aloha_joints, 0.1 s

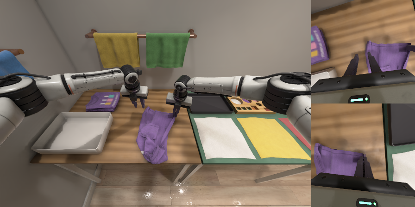R joints 88 19 -111 71 -90 65 69, 575 -123 820, 12 -1 -99, -28 -96 -3, 3. L joints 86 22 -97 75 77 -71 -131, 600 100 877, 25 -4 -97, -13 -99 1, 37. Torso joints 373. Base. Head 0 45. Camera 151 0 1344, 71 0 -71, 0 -100 0
[1.499, 0.379, -1.687, 1.314, 1.348, -1.239, -2.283, 0.29, 1.543, 0.335, -1.940, 1.233, -1.579, 1.136, 1.212, 0.02, 0.373, 0.000, 0.000, 0.000, 0.001, 0.787]

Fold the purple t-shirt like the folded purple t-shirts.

[1.481, 0.317, -1.701, 1.240, 1.302, -1.202, -2.305, 0.29, 1.548, 0.363, -1.945, 1.253, -1.606, 1.106, 1.173, 0.03, 0.373, 0.000, 0.000, 0.000, 0.002, 0.786]
